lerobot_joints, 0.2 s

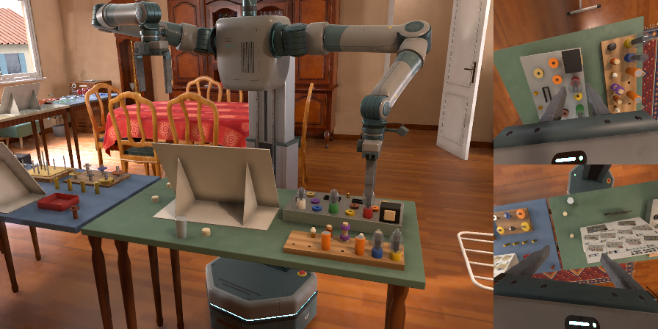R joints 106 32 -94 116 -76 89 -96, 512 -103 1235, 0 0 -100, 0 100 0, 128. L joints 76 96 -110 106 81 -57 -65, 334 647 939, 0 0 -100, 97 23 0, 48. Torso joints 880. Base. Camera 1523 1029 1394, -78 -56 -29, -58 81 -2
{"right_j1.pos": 105.7, "right_j2.pos": 31.6, "right_j3.pos": -93.5, "right_j4.pos": 115.7, "right_j5.pos": -76.0, "right_j6.pos": 88.5, "right_j7.pos": -96.5, "right_grip.pos": 100, "left_j1.pos": 75.5, "left_j2.pos": 96.3, "left_j3.pos": -109.8, "left_j4.pos": 105.6, "left_j5.pos": 81.0, "left_j6.pos": -56.7, "left_j7.pos": -65.1, "left_grip.pos": 38, "t1.pos": 880.2, "forward.pos": 0.0, "left.pos": 0.0, "turn_left.pos": 0.0}

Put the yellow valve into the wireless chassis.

{"right_j1.pos": 105.6, "right_j2.pos": 31.5, "right_j3.pos": -93.6, "right_j4.pos": 115.5, "right_j5.pos": -76.0, "right_j6.pos": 88.5, "right_j7.pos": -96.6, "right_grip.pos": 100, "left_j1.pos": 78.3, "left_j2.pos": 97.0, "left_j3.pos": -105.6, "left_j4.pos": 104.0, "left_j5.pos": 84.3, "left_j6.pos": -63.4, "left_j7.pos": -68.7, "left_grip.pos": 38, "t1.pos": 880.1, "forward.pos": 0.0, "left.pos": 0.0, "turn_left.pos": 0.0}
